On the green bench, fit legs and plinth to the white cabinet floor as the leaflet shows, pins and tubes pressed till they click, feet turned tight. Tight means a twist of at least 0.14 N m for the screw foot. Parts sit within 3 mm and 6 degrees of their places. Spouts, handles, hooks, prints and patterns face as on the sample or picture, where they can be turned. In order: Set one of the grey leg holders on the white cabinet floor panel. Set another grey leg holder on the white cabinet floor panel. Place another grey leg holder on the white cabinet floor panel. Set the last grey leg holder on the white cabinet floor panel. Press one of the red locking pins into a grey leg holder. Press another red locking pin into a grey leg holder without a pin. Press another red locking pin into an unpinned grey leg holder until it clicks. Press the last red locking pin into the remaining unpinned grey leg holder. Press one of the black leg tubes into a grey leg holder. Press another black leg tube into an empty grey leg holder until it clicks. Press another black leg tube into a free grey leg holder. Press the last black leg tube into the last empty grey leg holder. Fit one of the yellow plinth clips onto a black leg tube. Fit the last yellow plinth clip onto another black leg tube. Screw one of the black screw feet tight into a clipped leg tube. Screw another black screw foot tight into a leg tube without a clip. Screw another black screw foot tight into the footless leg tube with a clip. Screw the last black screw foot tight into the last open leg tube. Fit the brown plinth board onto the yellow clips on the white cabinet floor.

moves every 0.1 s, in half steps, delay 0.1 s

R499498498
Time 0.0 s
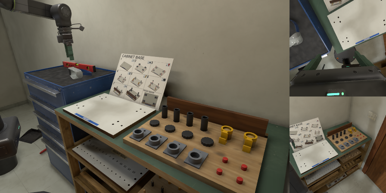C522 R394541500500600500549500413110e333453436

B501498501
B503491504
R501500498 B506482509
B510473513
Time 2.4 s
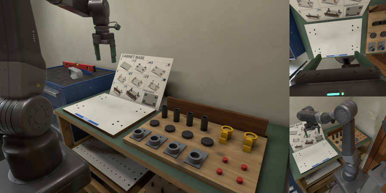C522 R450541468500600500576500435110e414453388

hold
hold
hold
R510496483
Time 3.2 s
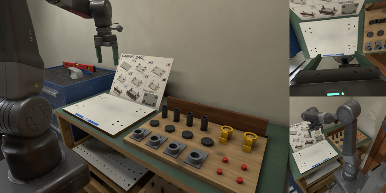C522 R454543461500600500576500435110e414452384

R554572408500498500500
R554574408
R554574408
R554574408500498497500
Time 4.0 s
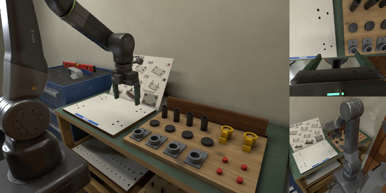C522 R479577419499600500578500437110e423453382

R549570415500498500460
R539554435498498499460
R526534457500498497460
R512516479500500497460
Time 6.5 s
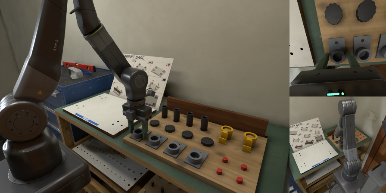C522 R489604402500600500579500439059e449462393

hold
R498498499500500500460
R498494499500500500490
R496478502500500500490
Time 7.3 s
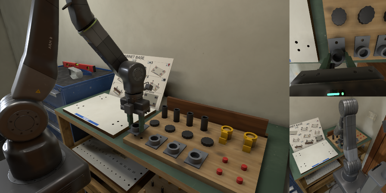C522 R485597405500600500583500444043e441459391

R407486586502452501500
R404492586502452501500
R404492586502452501500
R405492587502450501500
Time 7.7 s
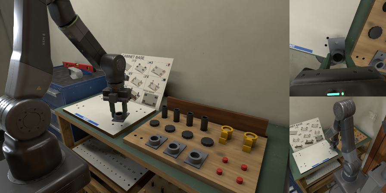C522 R466594423501600500597499476043e427456394

R405492587502450501500
R405492587502452501500
R405492587500452503500
R404492589500450503500
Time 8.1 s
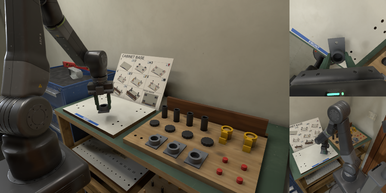C522 R445592442501600500599499513043e417456399

R404494589502450501500
R405494587502452501500
R407492586500452500500
R408492584500452500500
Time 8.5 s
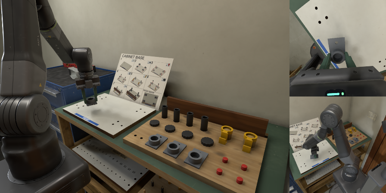C522 R424590462500600500588500548043e408459407

R413492580502456501500
R434494561500466503500
R456496540500476503500
R479498519502488501500
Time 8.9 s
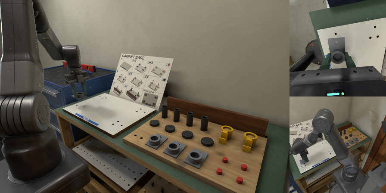C522 R406589478501600499568500573043e400463415

hold
hold
hold
hold
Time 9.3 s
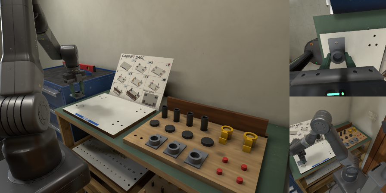C522 R403589481500600500564500577043e399464416

hold
R503498500
R504496498
hold
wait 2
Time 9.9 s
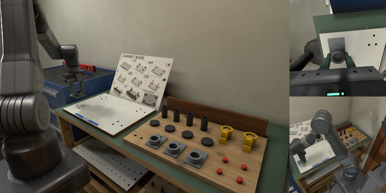C522 R404589481500600500564500577043e399464416

R501520498
R501540498
R501550498
R502550497
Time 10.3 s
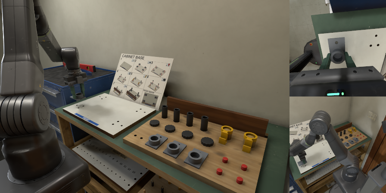C522 R404593481500600500564500577043e398466419

R501540496
R500524497
R501518498
R501518498
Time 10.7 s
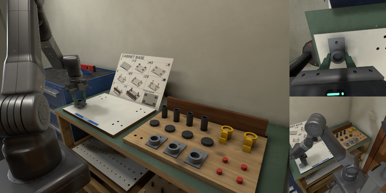C522 R404602481500600500564500577043e397469425

R501520498
R501524498
hold
R502512497
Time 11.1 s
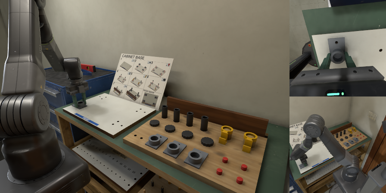C522 R404605481500600500564500577043e397471428

hold
hold
R502506497
R502502497500500500516
R502500497
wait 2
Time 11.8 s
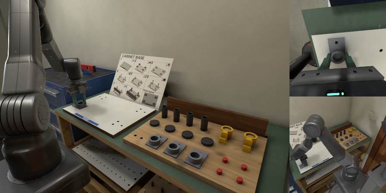C522 R404605481500600500564500577043e397471428

hold
hold
R500494497
R500478497
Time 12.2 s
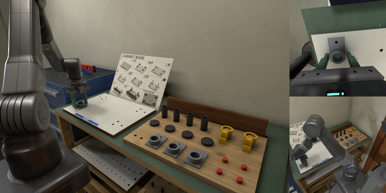C522 R404606481500600500564500577059e397471428

R503458495500502500500
R524444477500510500500
R549440456500522500500
R572458434500530500500
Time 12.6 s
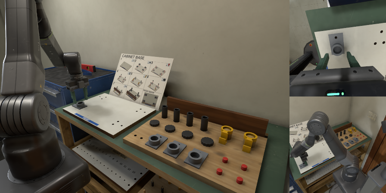C522 R407596478500600500568500573059e399467421

R587480420500536500500
R592494416500540500500
R593500414498540499500
R593500414498540499500
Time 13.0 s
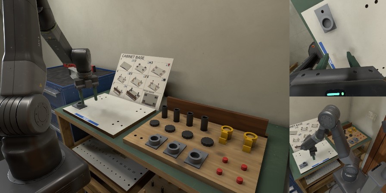C522 R426592461499600500586500551059e408460409

R593500414500540500500
R593500414501540498500
R593500414500540497500
R593500414498540499500
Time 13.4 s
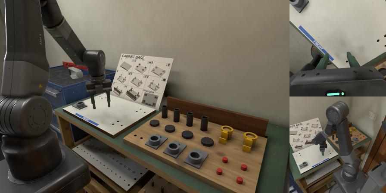C522 R446592442500600501597500523059e417457400

R593500414498540499500
R594500417498542499500
R595500416498542499500
R595500416498540499500
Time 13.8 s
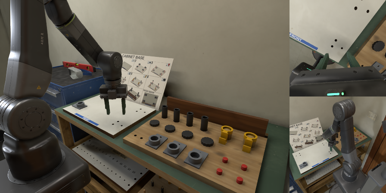C522 R467592424499600501600501491059e426456393

R593500414498540499500
R593500414500540497500
R592500416498540499500
R593500419498538499500
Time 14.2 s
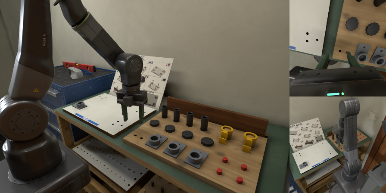C522 R485592407499600501594501465059e436457388

R586500424498536499500
R568500440498528499500
R544500460498518499500
R521500481
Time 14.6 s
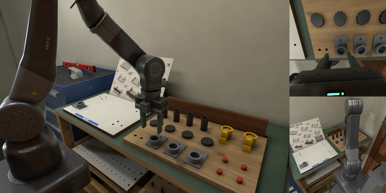C522 R503592391499600501580501440059e447459383

R506500495498502499500
hold
hold
hold
hold
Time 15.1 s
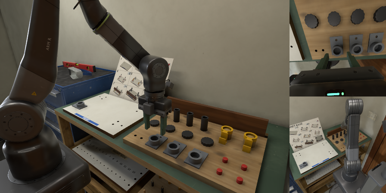C522 R505592389500600500579500439059e449460382

R496500502
hold
R496498502
hold
hold
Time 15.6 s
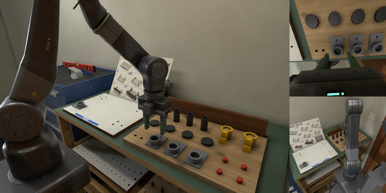C522 R505592389500600500579500439059e449460383

hold
R498514499
R498530499
R497540500
R497540500
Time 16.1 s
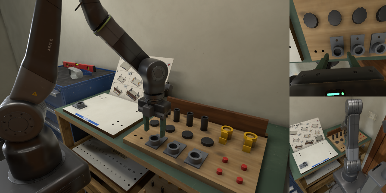C522 R505595389500600500579500439059e452461384

R497536500
R498528499501500498460
R498514499501500498460
R498504499500500500460
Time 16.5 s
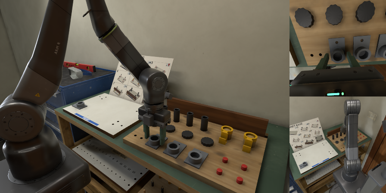C522 R505604390500600500579500439059e458465386

hold
R497498500500500500460
R497498500500500500490
R497496500498500499490
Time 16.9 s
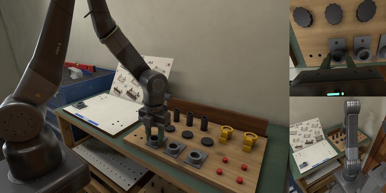C522 R505604389500600500579500439043e459465387

R496478502498500499490
R490460510500496500500
R471456543500484500500
R450464580500472500500
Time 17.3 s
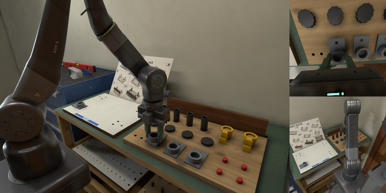C522 R504601390500600500579500439043e454463386

R438476601500466500500
R433488607502462501500
R432494609502460501500
R432494609502460501500
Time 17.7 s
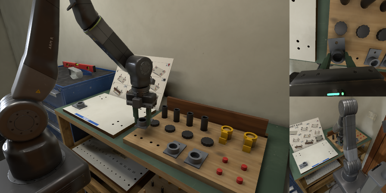C522 R492594411500600499592499461043e442460392

R432492609502462501500
R432492609502462501500
R434494610502460501500
R434494610502460501500
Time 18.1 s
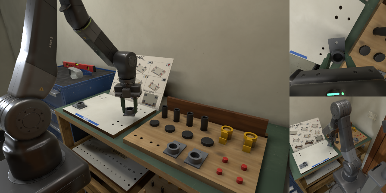C522 R477593435500600499599500490043e434460401

R434494610502462501500
R432494609502462501500
R435494608502460501500
R435492608502460501500
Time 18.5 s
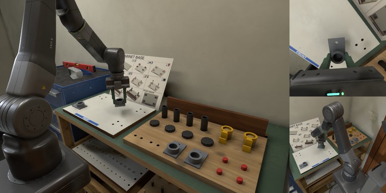C522 R463592459500600499598500519043e426462411

R434494610502462501500
R433494607502462501500
R433494607500460500500
R436492607500460500500
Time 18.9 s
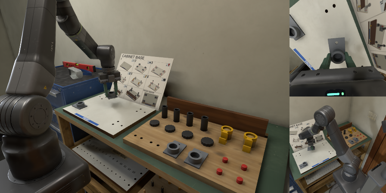C522 R448591483500600499588500547043e419468422

R437492605502462501500
R441492596502466501500
R453494572503474500500
R469496547503482500500
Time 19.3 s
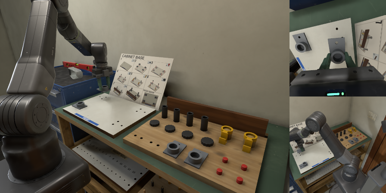C522 R434589506500600499571501571043e413476434

R485496521502490501500
hold
hold
hold
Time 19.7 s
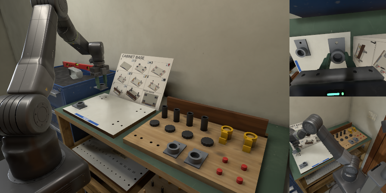C522 R430589513500600500564500577043e411479438

R501498498
hold
R502510497
R502528497
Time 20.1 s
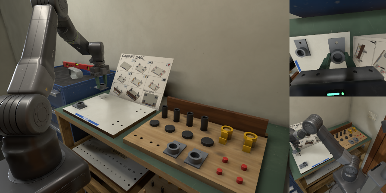C522 R430589513500600500564500577043e411479438

R502544497
R501550496500502500500
R501542496
R501528498
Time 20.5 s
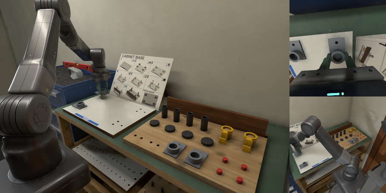C522 R430599513500600500565500576043e411483442

R501520498
R500520497
R500518497
R501520496
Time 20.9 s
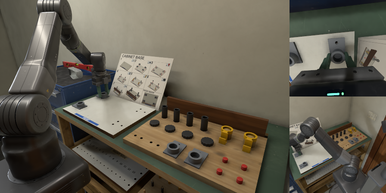C522 R430604513500600500565500576043e411485444

R502520497
R501516498
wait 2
R501506498
R501502498500500500516
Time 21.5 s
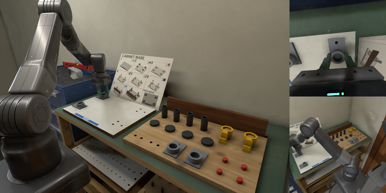C522 R430605513500600500565500576043e411486445

R501500498
hold
hold
hold
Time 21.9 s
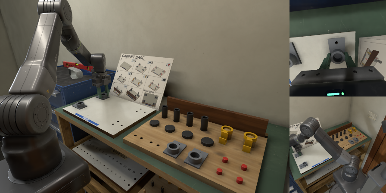C522 R430605513500600500565500576046e411486445

hold
R501494496
R501478496
R503458492
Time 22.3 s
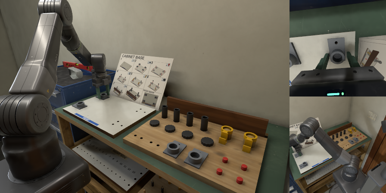C522 R430606513500600500565500576059e411486445

R518442471500508500500
R535438444500518500500
R553456420500526500500
R563480402500530500500
